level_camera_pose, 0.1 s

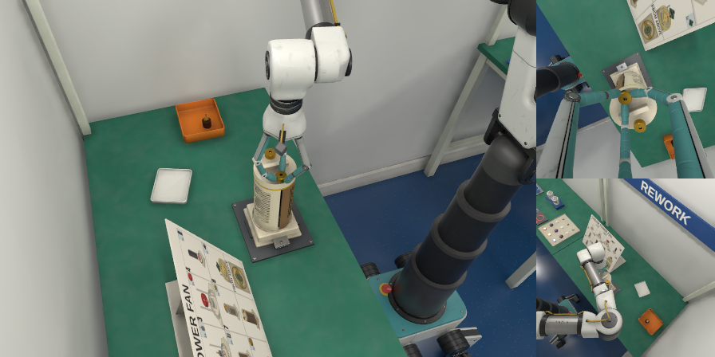R 48 726 599, 0 100 0, -80 0 60, 18, tips 0 -16 199, 13 8 199, -15 7 199. Base. Camera 979, 2 78 63, 100 -3 0
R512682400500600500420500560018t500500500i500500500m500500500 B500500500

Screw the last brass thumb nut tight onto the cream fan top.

R512682400500600500466501594003t500517495i477489491m523487491
